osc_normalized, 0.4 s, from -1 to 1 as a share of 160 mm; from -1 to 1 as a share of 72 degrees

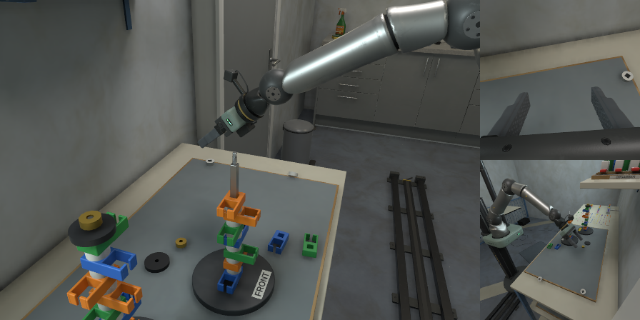R 815 -14 210, 73 -9 -67, -13 -99 0, 76. Base. Camera 496 734 566, 27 -84 -46, -95 -32 2

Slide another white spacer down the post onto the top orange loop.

[0.177, -0.481, -0.302, -0.006, -0.025, -0.027, -0.38, 0.000, 0.000, 0.000]
